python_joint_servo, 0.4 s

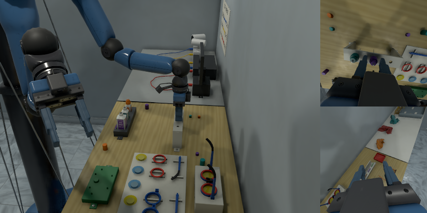R joints 52 3 142 -1 -91 0, 354 -572 444, 49 -65 -58, -80 -60 0, 54. L joints -18 21 70 0 -91 18, 538 66 112, 0 0 -100, 0 -100 0, 37. Torso joints 831. Base. Camera 575 -1009 766, -10 86 -49, 99 11 0
right.servo_j([0.909, 0.052, 2.481, -0.013, -1.582, 0.006])
right.gripper.move(0.054)
left.servo_j([-0.315, 0.364, 1.218, 0.003, -1.582, 0.315])
left.gripper.move(0.037)
torso.move(0.831)
base.move(0.000, 0.000, 0.000)

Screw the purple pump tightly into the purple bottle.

left.servo_j([-0.315, 0.364, 1.200, 0.003, -1.564, 0.315])
left.gripper.move(0.015)
